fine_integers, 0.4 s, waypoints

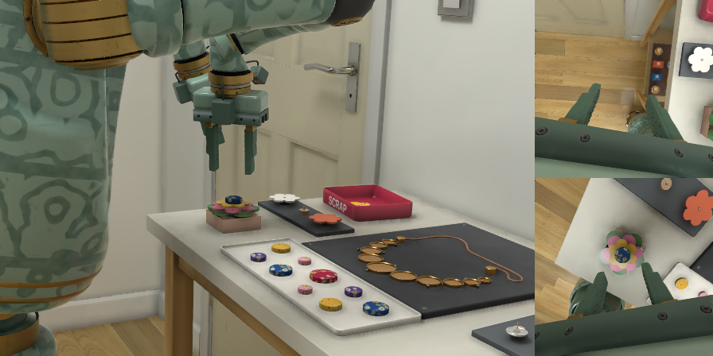R 387 65 108, 7 7 -100, 72 -69 1, 50. L 453 302 115, 32 3 -95, -12 -99 -7, 65. Base. Camera -142 -1110 386, 44 87 -23, 90 -44 4
38700,6463,10766,-28568,-12206,-1435,4970,45261,30210,11504,-30409,2070,-4979,6468,0,0,0

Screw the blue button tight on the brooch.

36571,4221,15340,-27502,-11734,-4244,4970,45255,30205,11503,-30404,2068,-4975,6468,2,4,-1
